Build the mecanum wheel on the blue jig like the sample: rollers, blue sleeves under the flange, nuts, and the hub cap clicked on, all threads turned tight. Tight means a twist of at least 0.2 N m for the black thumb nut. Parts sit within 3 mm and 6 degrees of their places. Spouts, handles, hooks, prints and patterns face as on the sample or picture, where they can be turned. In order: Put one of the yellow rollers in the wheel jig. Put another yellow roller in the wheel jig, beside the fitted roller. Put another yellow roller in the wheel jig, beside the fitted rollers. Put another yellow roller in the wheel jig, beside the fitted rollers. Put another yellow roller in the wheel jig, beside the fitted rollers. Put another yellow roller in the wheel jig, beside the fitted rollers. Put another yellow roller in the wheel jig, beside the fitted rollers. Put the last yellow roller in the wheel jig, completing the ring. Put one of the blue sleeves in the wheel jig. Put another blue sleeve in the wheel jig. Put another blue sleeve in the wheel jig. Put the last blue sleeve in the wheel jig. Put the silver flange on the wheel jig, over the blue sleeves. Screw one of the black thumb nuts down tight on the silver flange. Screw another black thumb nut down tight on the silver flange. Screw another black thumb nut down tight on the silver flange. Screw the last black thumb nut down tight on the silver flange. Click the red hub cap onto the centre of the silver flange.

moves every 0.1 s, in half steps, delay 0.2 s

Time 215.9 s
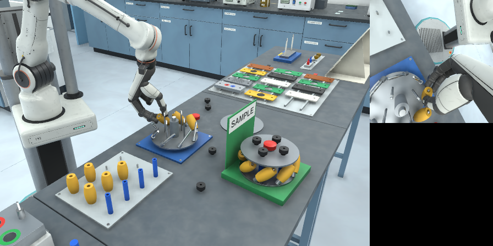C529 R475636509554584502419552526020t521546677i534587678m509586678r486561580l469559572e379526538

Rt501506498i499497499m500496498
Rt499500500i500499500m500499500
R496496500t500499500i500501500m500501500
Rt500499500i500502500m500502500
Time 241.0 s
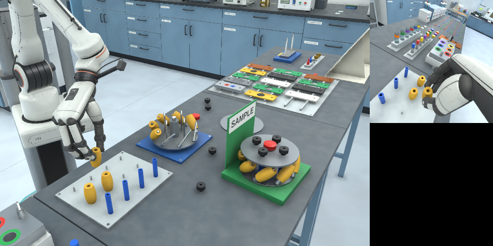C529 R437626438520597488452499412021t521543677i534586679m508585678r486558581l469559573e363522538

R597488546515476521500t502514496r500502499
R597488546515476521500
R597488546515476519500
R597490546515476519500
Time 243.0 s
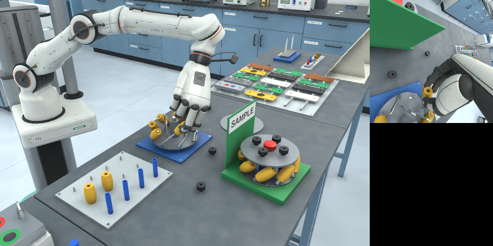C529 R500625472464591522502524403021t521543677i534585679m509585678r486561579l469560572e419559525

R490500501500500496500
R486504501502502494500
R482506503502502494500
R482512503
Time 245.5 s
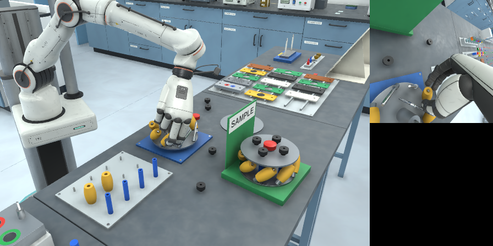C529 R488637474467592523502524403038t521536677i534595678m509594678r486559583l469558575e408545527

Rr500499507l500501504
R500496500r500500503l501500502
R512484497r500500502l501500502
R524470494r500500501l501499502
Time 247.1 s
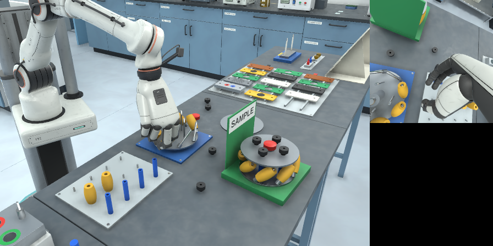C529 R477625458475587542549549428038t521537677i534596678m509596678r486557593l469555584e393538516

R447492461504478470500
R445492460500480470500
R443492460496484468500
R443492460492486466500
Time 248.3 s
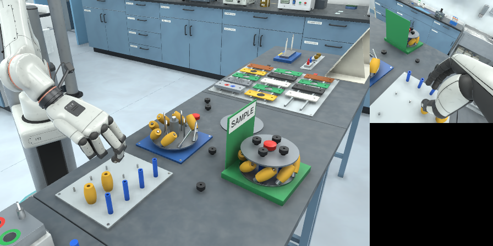C529 R444625431521596516586490450038t521537677i534596678m509596678r486557593l469555584e363526519

R496526498498500500500
hold
hold
hold
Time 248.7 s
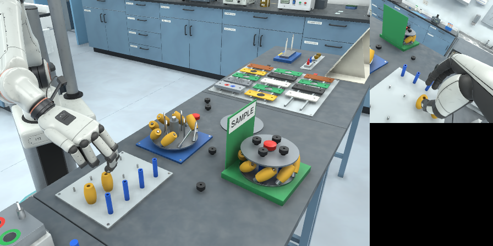C529 R441630428525596510585483450038t521537677i534596678m509596678r486557593l469555584e361526519

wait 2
R500498502
hold
R500500502
hold
R498498502
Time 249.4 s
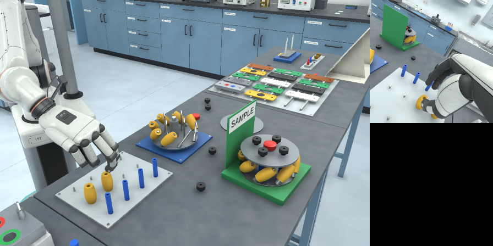C529 R442630429525596510585483450038t521537677i534596678m509596678r486557593l469555584e362526519

hold
R498504502
R498520502
R500532502
R500538502
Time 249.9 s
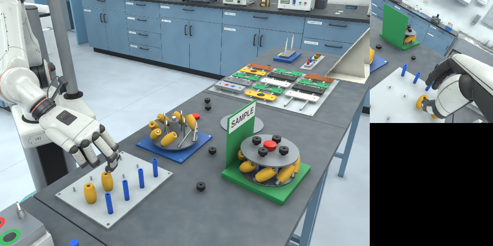C529 R442631429525596510585483450038t521537677i534596678m509596678r486557593l469555584e362526519

R498536502
R498532502
R498522502
hold
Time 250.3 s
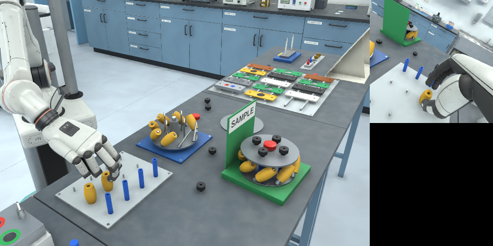C529 R442639429525596510585483450038t521537677i534596678m509596678r486557593l469555584e363528515

hold
hold
hold
Rt500506500i500496500m500495500
hold
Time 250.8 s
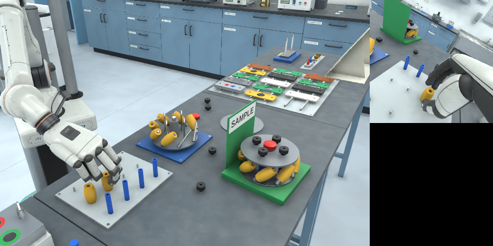C529 R442641429525596510585483450038t521537677i534596678m509596678r486557593l469555584e364528514

Rt500505500i499495500m500495500
Rt500505500i499495500m500495500
Ri500495500m500495500
Rt500505500i500495500m500495500
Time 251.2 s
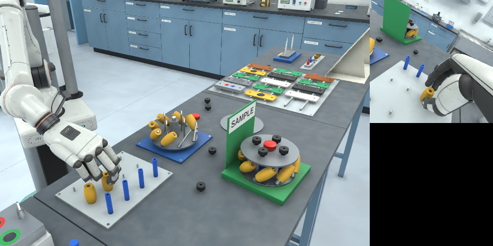C529 R442641429525596510585483450027t521543677i534591678m509591678r486557593l469555584e364528514

Rt500500499i500495500m500501500
Rt500504499i500499500m500498499
Rt500510497i499498499m500496498r500500497l501500498
Rt501512497m500495498r500500496l501501496
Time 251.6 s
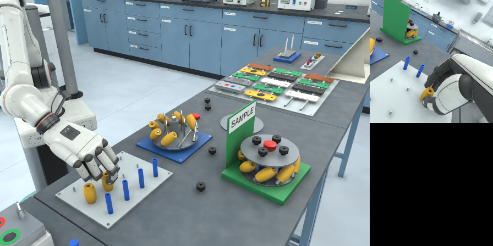C529 R442641429525596510585483450023t521543677i534587678m509589678r486557593l469555584e364528514

R498488500t501510497i499497498r500500496
R498466500i500496499r500500496l501501496
R506444506500496500500t500509498r500500496l501501497
R519432519500490504500r500501496l501501497
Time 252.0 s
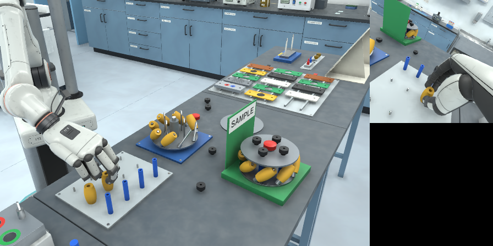C529 R442640429525596510585483450021t522546676i533588678m509588678r486557589l470556580e363528514

R540436533501482508500r500501496l500501497
R561446548501472512500t500511497i499495498m500494498r500501496l500501497
R574460557503466516500t500512497r499501496l500501497
R576468559501466518500t500513497r499501497l500501497
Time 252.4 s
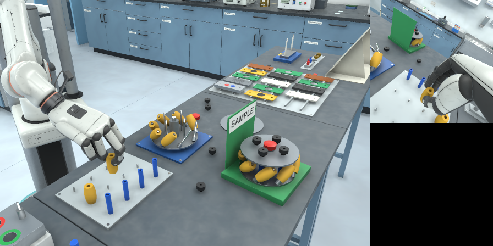C529 R448627434520597512590487459020t522546677i534587678m509588678r486558584l470558576e363526520

R578474561499468520500i499495499r499502498
R578478561499472522500r500502498
R581484565498474524500r500502499
R583486567496474526500
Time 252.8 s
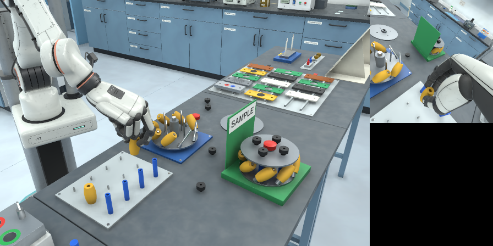C529 R464621446501599515598501482020t522546677i534587678m509588678r486560580l469559573e370528519

R583486569494476526500
R587488572490480525500
R587490574486484525500
R587492576482486525500
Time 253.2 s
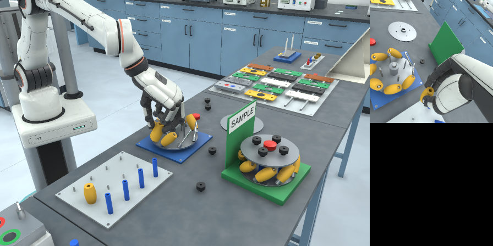C529 R481618460478597509598522500020t522546677i534587678m509588678r486561580l469559572e384533517

R587498574480490523500
R587504574477496522500
R583512573475500520500
R579518569473504516500
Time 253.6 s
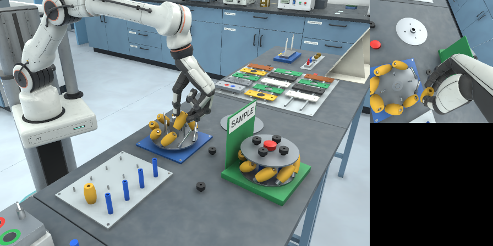C529 R500617476459591494591541504020t522546677i534587678m509588678r486561580l469559572e402543520

R558524552477506512500
R520530523486504505500
R492524499
R488510495
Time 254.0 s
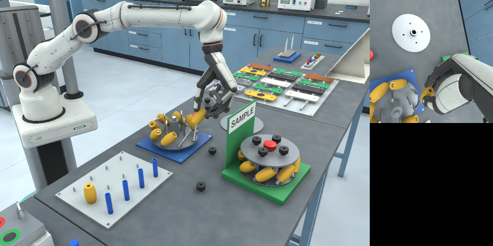C529 R515622488448583480586551493020t522546677i534587678m509588678r486561580l469559572e420559527

hold
hold
hold
hold
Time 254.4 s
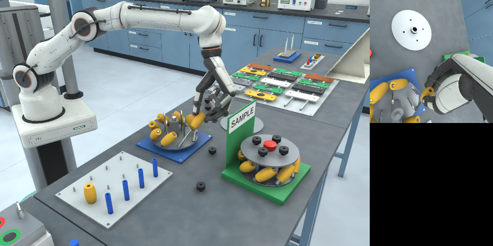C529 R514624487449583480586551492020t522546677i534587678m509588678r486561580l469559572e419557528

hold
R496496498498500502500
hold
R496498500
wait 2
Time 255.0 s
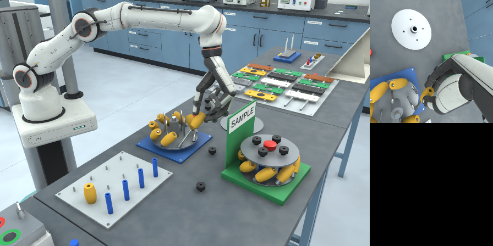C529 R514624487448583479585552492020t522546677i534587678m509588678r486561580l469559572e420558528

R488502497502498496500
R482508495504498494500
R480510495
R484512495
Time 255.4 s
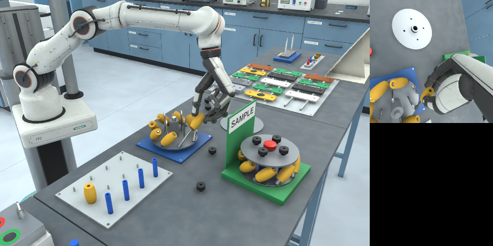C529 R512625486449584479586550493020t522546677i534587678m509588678r486561580l469559572e418556528

R481514491500500498500
R477518488
R471526484
R469532482
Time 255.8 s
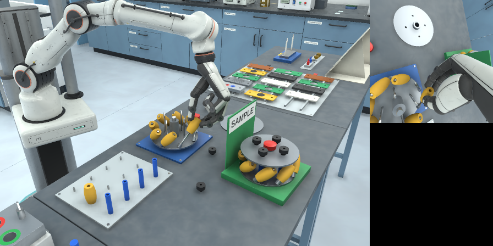C529 R509629484451585480587549493020t522546677i534587678m509588678r486561580l469559572e414551528

R471530484
R477520490
R486510495
hold
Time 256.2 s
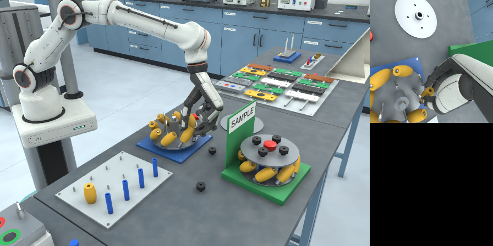C529 R503635481451585480587549493020t522546677i534587678m509588678r486561580l469559572e410548527

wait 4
R498498502
hold
hold
hold
Rt500506498i499497499m500497499
R498496502t501500500i500500501m500499500
Rt500499500i500501500m500501500
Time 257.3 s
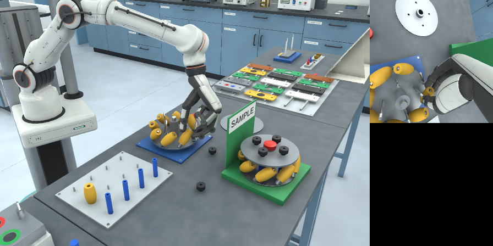C529 R502636480451585480587549493020t522546677i534587678m509588678r486561580l469559572e410547527

R498494504t500499500i500502500m500502500
R509482511t500498500m500502500
R519464515t500497500i500503500m500503500
R512452503502500496500t500492500i500507500m500507500r500499502l500498504
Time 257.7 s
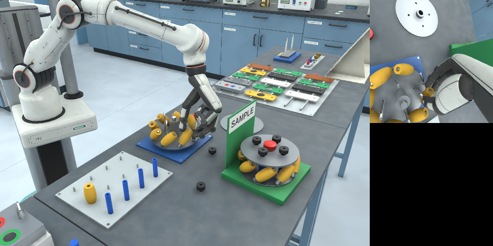C529 R503636481451585480587549493024t522544677i534589678m509590679r486561580l469559572e410547527

R489450483503500492500t500494500m500505500r500497509
R453458453505498488500r500499507l501496505
R425472433507498485500m500500499r500499504l501498506
R413484424507500485500r500500503
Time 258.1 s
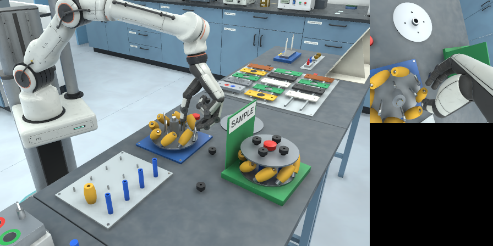C529 R504626480454587481589545494037t522537677i534596678m509596679r486558586l469557576e409546527

R413486426507500483500l500501504
R413488426507500483500r500500503l501500503
R413490426507500485500r500500503
R415494424507498485500l501500502
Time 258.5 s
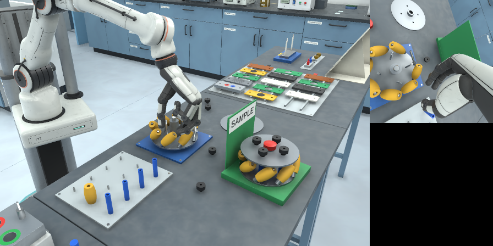C529 R486623464466593485594534498038t521537677i534596679m509596678r486558590l469556582e392535524

R413496424507498485500r500499502
R413496424507500485500
R413496426507500485500
R413496424507498485500
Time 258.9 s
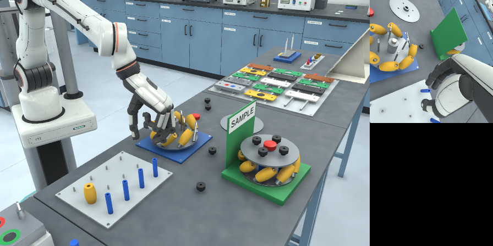C529 R468623448477597490597523500038t521537677i534596679m509596678r486558593l470555585e380530521

R415498426507498485500
R413504426507500485500
R415508426507500485500
R417512427507500487500
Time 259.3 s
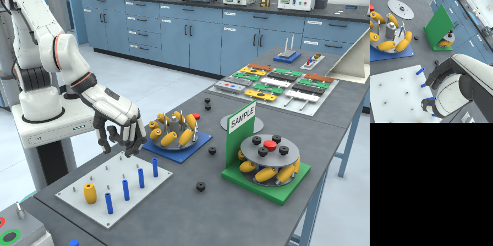C529 R450622432489599495599511502038t521537677i534596679m509596678r486557593l470555585e372530515

R428516437505500488500
R453528461503500492500
R479534483
R496524498
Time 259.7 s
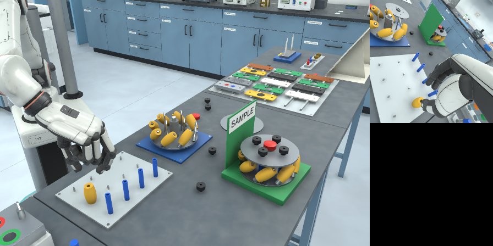C529 R434626417500600500600500503038t521537677i534596679m509596678r486557593l470555585e367533506

hold
hold
hold
hold
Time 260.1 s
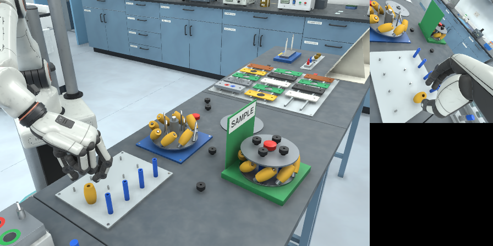C529 R433630416500600500600500503038t521537677i534596679m509596678r486557593l470555585e366535503

hold
hold
R500500502
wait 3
R498512502
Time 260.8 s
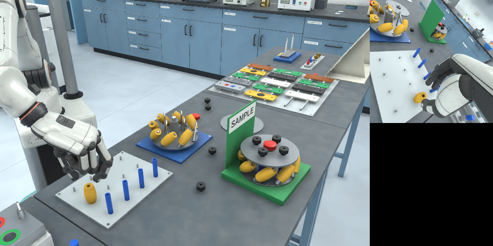C529 R433630416500600500600500503038t521537677i534596679m509596678r486557593l470555585e367535503

R500528502
R500538502
R498540502
R498534502
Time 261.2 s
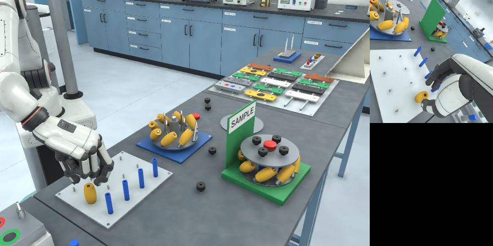C529 R434634416500600500600500503038t521537677i534596679m509596678r486557593l470555585e367535502

R498524502
R498512502
hold
hold
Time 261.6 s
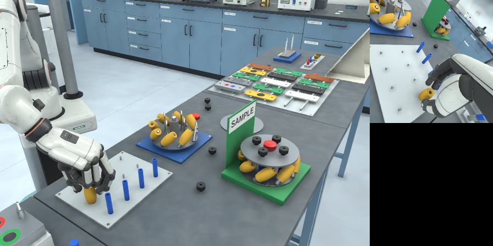C529 R433641416500600500600500503038t521537677i534596679m509596678r486557593l470555585e368537500

Rt500504499i500495499m500498500
Rt500507499i500493499m500496500
Ri500494500m500496500
Rt500503500i500496500m500495500
Rt500502500i500496500m500496500
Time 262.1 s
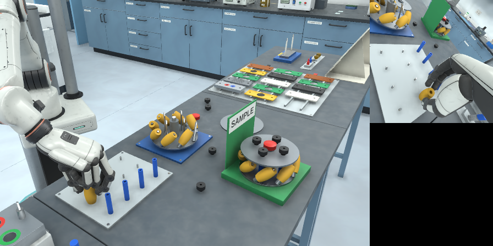C529 R433642416500600500600500503029t522542676i534591678m509593678r486557593l470555585e368537500

Rt500502500i500495500m500495500
Rt500503500i500495500m500495500
Rt500499500i500499500m499500500
Rt500505499i499499499m500499499r500500499l500500499
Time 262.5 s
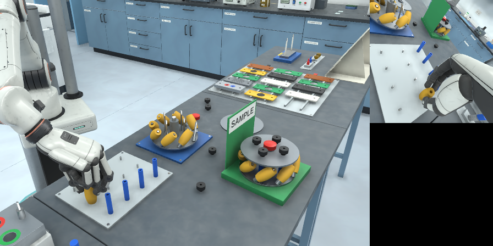C529 R433642416500600500600500503022t522543677i534586678m509588678r486557593l470555585e368537500

Rt501510497i499497498m500497498r500500496l500500496
R498496502t501513497i499495498m500495498l501500496
R498476502t501511497i499494498r500500496l501501496
R500454502m500495498r500500496l501501496
R509436513498498500500r500500496
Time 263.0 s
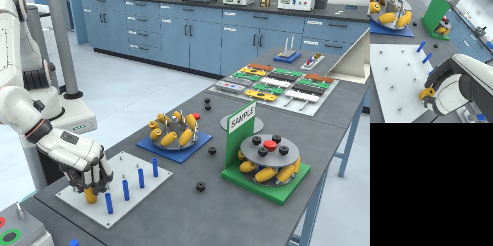C529 R433641416500600500600500503020t522545676i534586678m509588677r486557590l470555581e368537500

R522428529494496502500r500501496l500501497
R539430549488496505500r499501496l500501497
R551440569486496507500
R558448580484494507500r499501497l500501497
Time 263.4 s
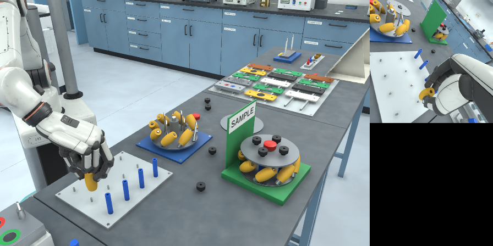C529 R436629419500600498600500504020t522545676i534586678m509587677r486557585l470557577e367533506

R560452580484494505500
R562460580484494505500
R564466584484494505500r500502499l500501499
R564476586484494505500
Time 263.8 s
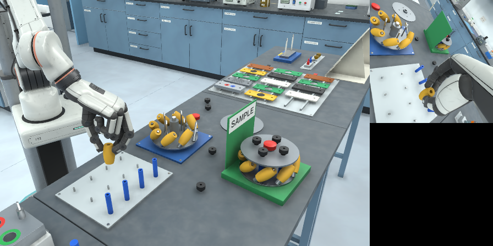C529 R448618434495599486600506507020t522545676i534586678m509587677r486558581l469558573e367526521

R564480586482494505500
R564484586482494505500r500502499
R564484586482492505500
R566488588482492505500
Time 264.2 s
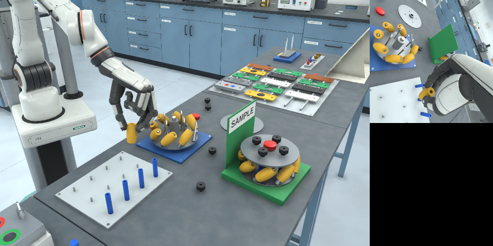C529 R462612451491596473599513510020t522545676i534586678m509587677r486560580l469559573e366523533

R566488588482494505500
R564492586484494505500
R564494586484492505500
R566498588482492505500
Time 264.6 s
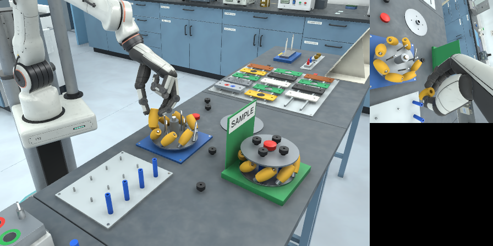C529 R477610469487590459597520513020t522545676i534586678m509587677r486562579l469559572e367522539

R564502588482494505500
R564510586482494505500
R562518584482492505500
R562528582484492505500
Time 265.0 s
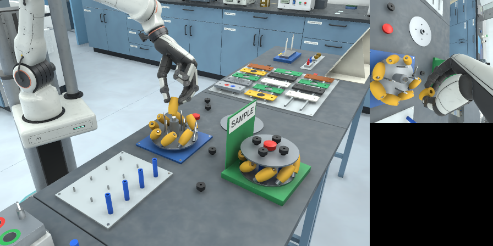C529 R492609488485583447595527514020t522545676i534586678m509587677r486562579l469559572e374524542

R557536576484494503500
R550548559486494503500
R539552537488494503500
R518546505
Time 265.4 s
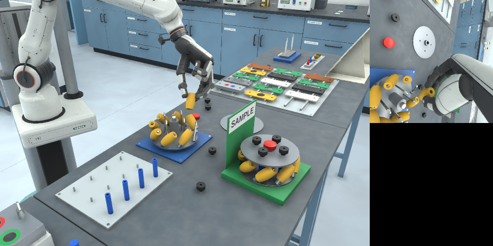C529 R506615505483575436593533514020t522545676i534586678m509587677r486562579l469559572e387528546

R499532484498498500500
R491514481
hold
hold
